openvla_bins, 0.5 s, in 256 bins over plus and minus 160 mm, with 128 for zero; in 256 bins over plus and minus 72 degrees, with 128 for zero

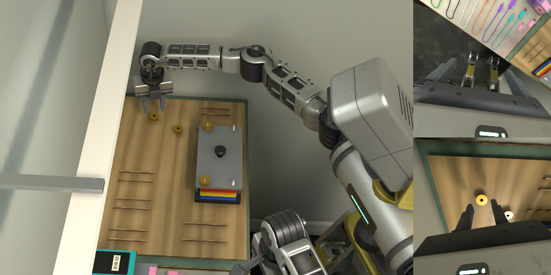R -160 -92 1670, -4 64 76, 97 -15 17, 40. L 123 295 1104, -4 64 76, -31 -73 60, 110. Base. Camera 2103, 4 -65 -76

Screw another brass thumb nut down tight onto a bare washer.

126 143 146 128 128 128 92 128 128 128 128 128 128 255 128 128 128
